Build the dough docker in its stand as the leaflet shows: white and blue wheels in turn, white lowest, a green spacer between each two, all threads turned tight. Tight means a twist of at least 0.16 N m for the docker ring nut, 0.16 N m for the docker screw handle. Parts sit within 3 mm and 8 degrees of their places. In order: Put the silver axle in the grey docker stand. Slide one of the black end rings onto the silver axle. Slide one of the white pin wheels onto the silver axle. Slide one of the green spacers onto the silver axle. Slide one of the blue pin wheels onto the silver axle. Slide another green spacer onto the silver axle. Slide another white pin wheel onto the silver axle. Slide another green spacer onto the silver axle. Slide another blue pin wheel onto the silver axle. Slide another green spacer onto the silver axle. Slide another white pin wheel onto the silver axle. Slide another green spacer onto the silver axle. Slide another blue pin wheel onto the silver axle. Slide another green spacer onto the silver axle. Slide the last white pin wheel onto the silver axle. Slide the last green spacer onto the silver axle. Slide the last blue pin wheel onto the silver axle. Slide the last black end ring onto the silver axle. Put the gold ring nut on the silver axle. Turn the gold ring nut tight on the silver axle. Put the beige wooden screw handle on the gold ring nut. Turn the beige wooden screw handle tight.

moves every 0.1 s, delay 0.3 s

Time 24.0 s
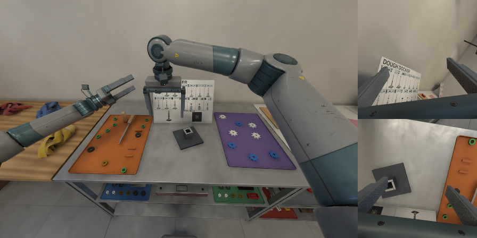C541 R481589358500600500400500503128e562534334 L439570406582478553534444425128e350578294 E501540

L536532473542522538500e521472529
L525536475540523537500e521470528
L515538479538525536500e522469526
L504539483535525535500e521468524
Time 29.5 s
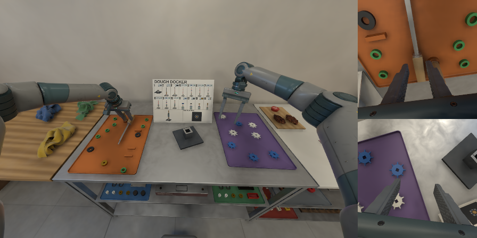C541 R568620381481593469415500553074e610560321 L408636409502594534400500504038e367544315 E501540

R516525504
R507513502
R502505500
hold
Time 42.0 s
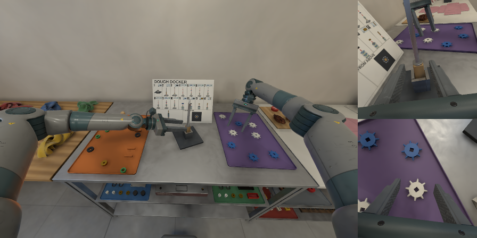C541 R582637386474591467421500561074e606568323 L498620376589538526528500404053e369567317 E501540

L440500498500535519500e516486514
L439505499501536519500e525485520
L438509501503536519500e532485525
L438511503505535519500
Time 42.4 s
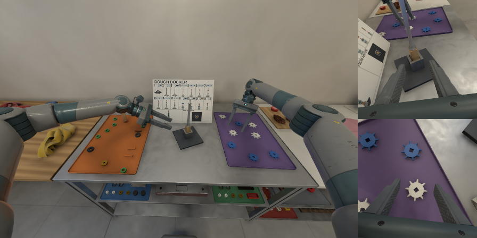C541 R583638386474591467421500561074e606568323 L479618375583556495493501400053e367564315 E501540

L438514504508535519500
L439517506510535518500
L440522507512536517500
L443526508512535516500
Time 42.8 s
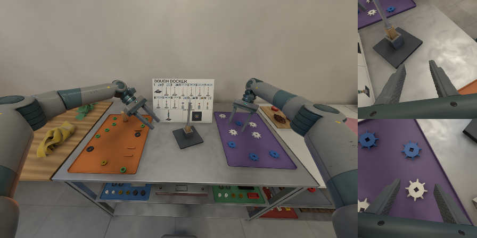C541 R583636386474591467421500561074e607567322 L457620376561572469453501412053e376557322 E501540

L449529508512531513500e521498512
L459529507511525510500
L471525504508518507500
L482519502505511505500
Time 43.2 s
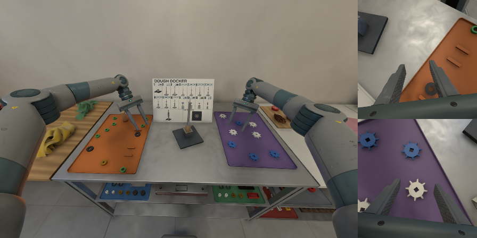C541 R583636386474591467421500561074e606567323 L438628379533586461422501437053e383556327 E501540

L491510501
hold
L500500499501501500500
hold
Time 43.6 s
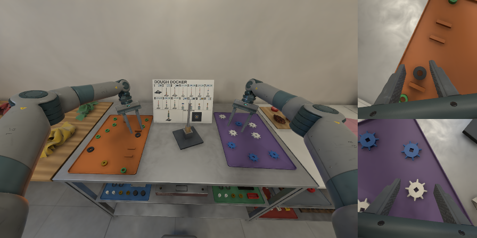C541 R583637386474591467421500561074e606568323 L430637380521590463413500451053e384558327 E501540

L500499499
hold
L500502499
L500507499
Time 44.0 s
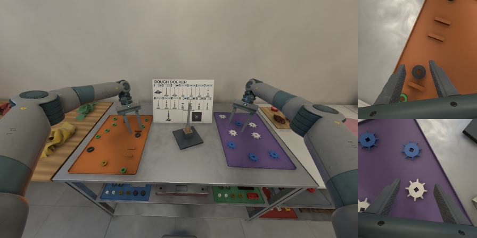C541 R583637386474591467421500561074e606568323 L430637380521591463413500452053e384558327 E501540

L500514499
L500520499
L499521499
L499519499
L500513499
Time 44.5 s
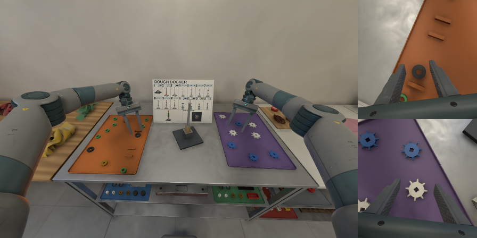C541 R583637386474591467421500561074e606568323 L430640380521591463412500452053e385560328 E501540

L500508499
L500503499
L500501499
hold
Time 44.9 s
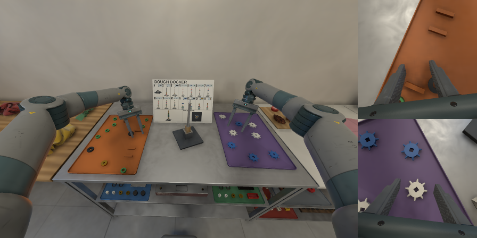C541 R583637386474591467421500561074e606568323 L429647380521591463413500452053e386564328 E501540

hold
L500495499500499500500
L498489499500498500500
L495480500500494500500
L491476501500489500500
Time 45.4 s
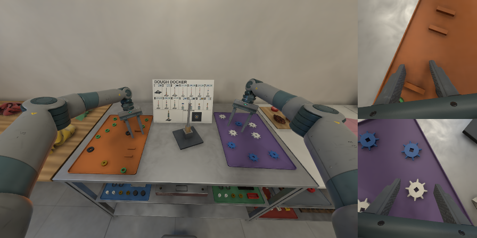C541 R583637386474591467421500561074e606568323 L429647381521591463413500451053e386564328 E501540

L486477503500481500500
L482483505500474500500
L479489506500469500500
L478495507500467500500e474497483
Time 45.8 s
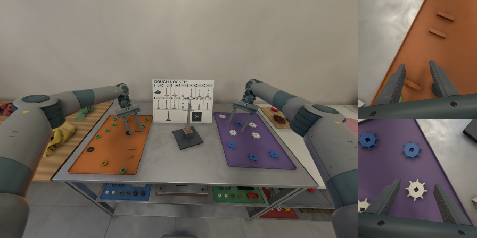C541 R582637385474591467421500561074e606568323 L427641381525591466419500441053e381560326 E501540

L477502507500467500500e475498482
L478507507500469499500
L482514506500474499500
L486520504501480500500
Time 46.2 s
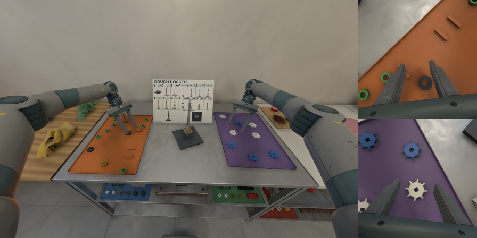C541 R583637386474591467421500561074e606568323 L420638384535591477446500416053e371558319 E501540

L492521502501487500500
L496517501
L498510500
hold
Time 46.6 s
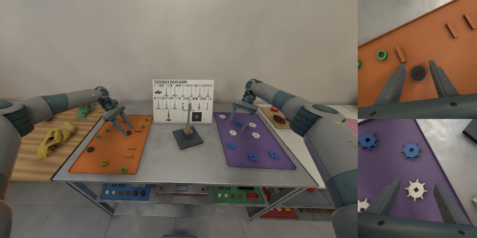C541 R583637386474591467421500561074e606568323 L414645386540591488471500404053e366561315 E501540

hold
hold
L500499498500500500479
hold
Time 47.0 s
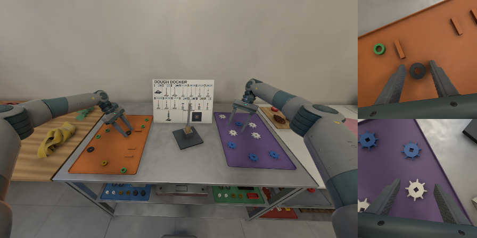C541 R583637386474591467421500561074e606568323 L414648386541591489472500404053e365562314 E501540

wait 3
L501499499500500500495
L501495499
L502489499
L506476499
L513462498
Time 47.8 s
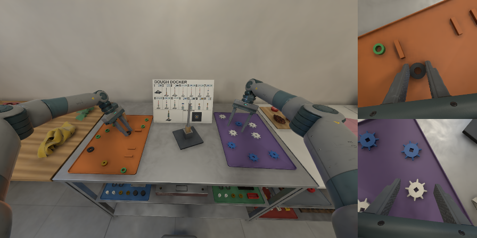C541 R583637386474591467421500561074e606568323 L414648386541591488473500404035e365562314 E501540

L524448496
L534439495
L544436495e512468508
L552438494e518467512
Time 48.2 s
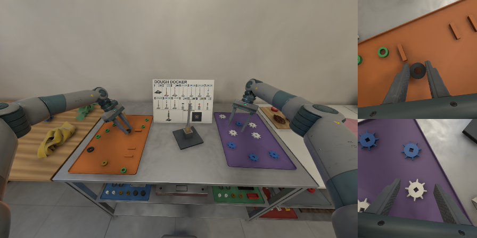C541 R583637386474591467421500561074e606568323 L416639386541591489473500404035e364557313 E501540

L557440494e522467513
L560443493
L562445492
L563447492
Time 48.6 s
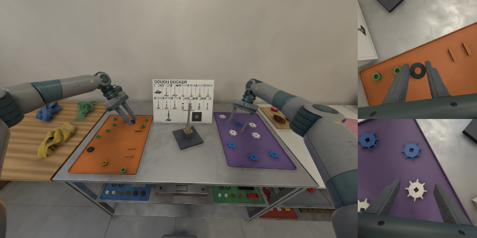C541 R583637386474591467421500561074e606568323 L431618385541591489473500404035e368545316 E501540

L565450492
L567451493e541472518
L568454492e545472518
L570456492e548474517
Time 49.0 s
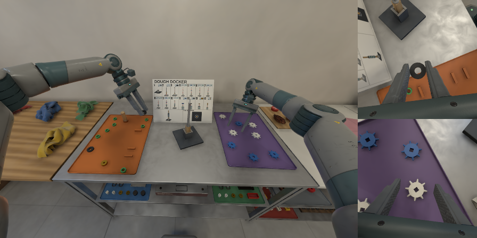C541 R583637386474591467421500561074e606568323 L453599383541591488473500404035e378535321 E501540

L572461492e552477516
L573466492
L572474492
L567482493
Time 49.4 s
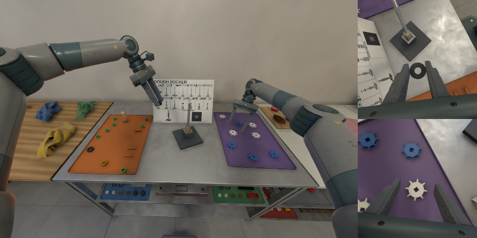C541 R582637386474591467421500561074e606568323 L476584381540591488472500404035e393525326 E501540

L555490493
L540495495
L523498496
hold
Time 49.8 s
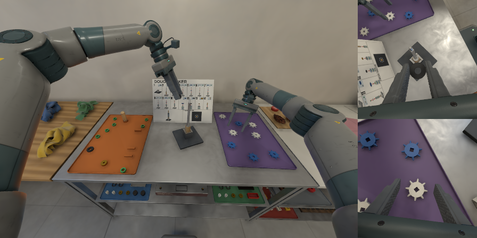C541 R582637386474591467421500561074e606568323 L500575379540591488472500404035e411520330 E501540

L502500498
hold
hold
hold
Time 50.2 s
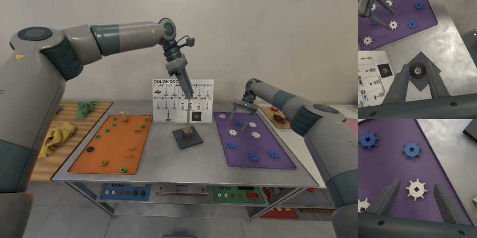C541 R582637386474591467421500561074e606568323 L509574378541591488472500404035e415520331 E501540

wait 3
L498499499
hold
hold
R498503498 L499501498
R498509498 L499503498
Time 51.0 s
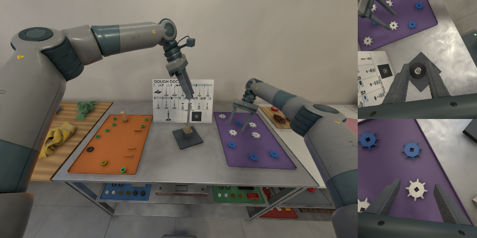C541 R582637386474591467421500561074e606568323 L509575378541591488472500404035e415520331 E501540

R497517498 L499508498
R498522498 L499512498
R498521498 L500515499e501506502
R498517498 L499518499e501507503
R498511498 L499523499e501511504
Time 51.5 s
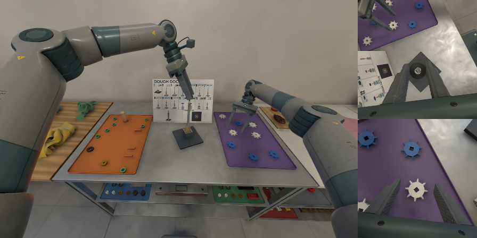C541 R582641386474591466421500561074e605571323 L509576378541591488472500404035e415521332 E501540

R499507498 L499531498e499518506
L499543498
L499553499
L499561499
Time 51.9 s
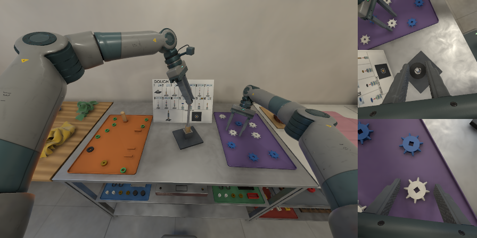C541 R582647385474590466421500561074e604573323 L509584378541591488472500404035e414524333 E501540

L499562500
L499558499
L499552499
L499537499e504519504
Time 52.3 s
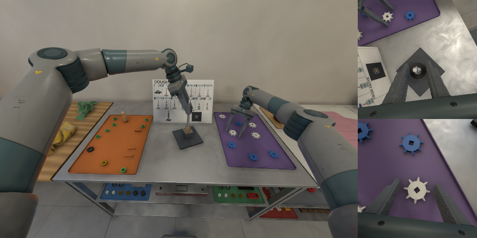C541 R582647386474590466421500561074e604573323 L509603378541591488472500404035e413535336 E501540

L499522499e503511502
L500508499
hold
hold
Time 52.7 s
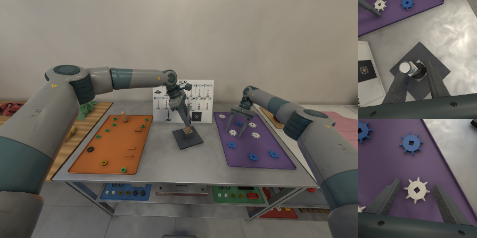C541 R582647385474590466421500561074e604573323 L509619378541590488472500404035e413543337 E501540

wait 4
L500499500
hold
hold
hold
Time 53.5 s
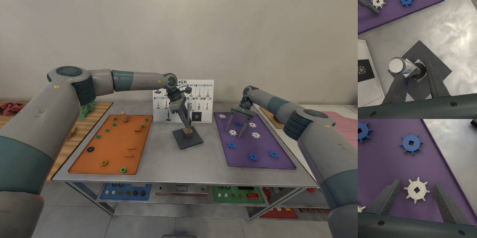C541 R582647386474590466421500561074e604573323 L509621378541591488473500404035e413543337 E501540

R499501499501500500479 L499499499500500500513
hold
hold
hold
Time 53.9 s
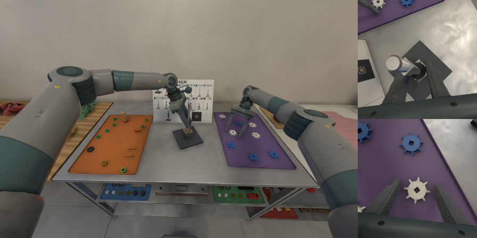C541 R582647386474590466421500561074e604573323 L509621378541591488472500404040e413543337 E501540

hold
R498501498500500500495 L494498500
R498500498 L486496501
R498494497 L471493499500503500500
R497486496500502500500 L457490495500507499500
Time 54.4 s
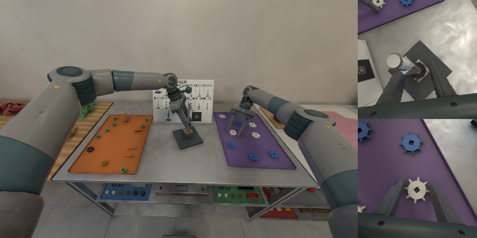C541 R582647386474591467421500561057e604573323 L509621378541591488472500404048e413543337 E501540

R493470491500506500500 L445491485500514498500
R489455485500510500500 L437492474499521497500
R483443478500517500500 L435497463498527497500e454512484
R477437473500523500500 L435501455497530497500e457512483
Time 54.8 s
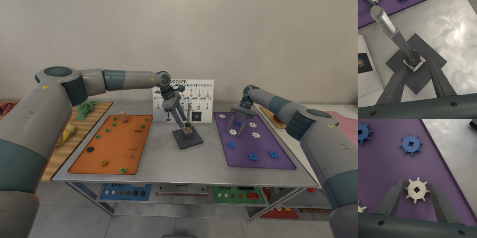C541 R581644384473591467422500563057e607571321 L496618376541590486466500406048e402543334 E501540

R470435471500527501500 L437505451497532497500e460512482
R465435471500529501500 L438508449497532497500e463513482
R459435474499530502500 L439510447496533498500e468513483
R455435479499530502500 L439512446496533498500e469514482
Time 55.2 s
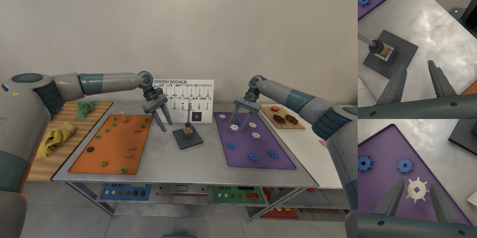C541 R574624377468591475440500580057e622563312 L474618363537588471437501422048e385546327 E501540

R452437486499530502500 L439514446495533499500e473512483
R449439493499530501500 L440516447495533499500e475512483
R446442500499531501500 L441519447495532499500e478512484
R443444506500530501500 L443522449495531500500
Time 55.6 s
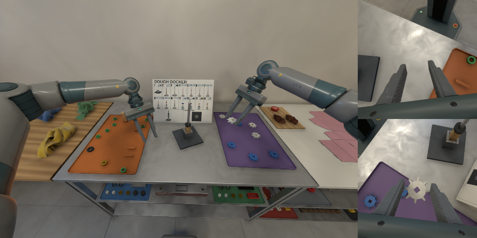C541 R560602370460591489471499596057e630554305 L454622346525586456412501452048e373550320 E501540

R440449513500530501500e473465519 L449525455495528500500
R438455517501530501500 L457527462496523501500
R435465519501528501500 L470524473497516501500
R434475518501524501500 L482518483499510500500
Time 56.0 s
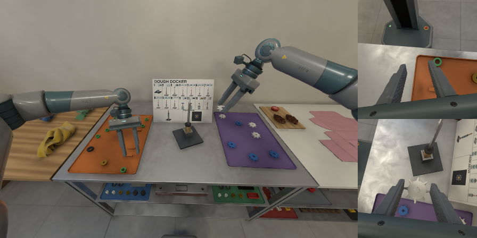C541 R541583372458591503507500600057e625543309 L434629329508583445401501486048e364554314 E501540

R436486513500518501500 L492510491
R442496507500512500500
R456502501501507500500
R470504498 L501499499500500501500
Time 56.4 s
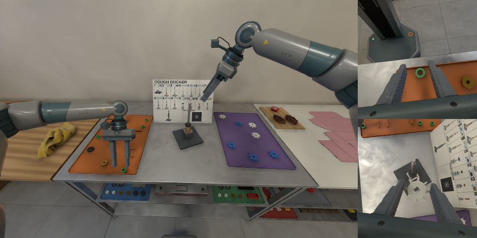C541 R519574378461591515536500593057e611534318 L427637321500582443400501501048e361558311 E501540

R485502497501501501500 L501499499
hold
hold
hold
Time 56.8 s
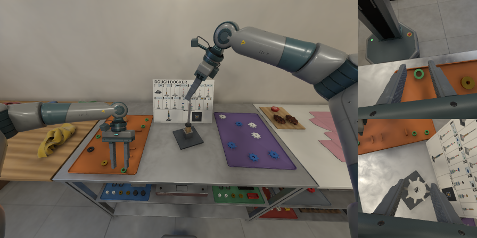C541 R506575379462591518542499591057e602532322 L426637321499582443400500501048e361558311 E501540

hold
hold
R501499498 L501499499
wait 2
R502500498 L501504499500500500488
R503502499 L501509500
R503506499 L501516500
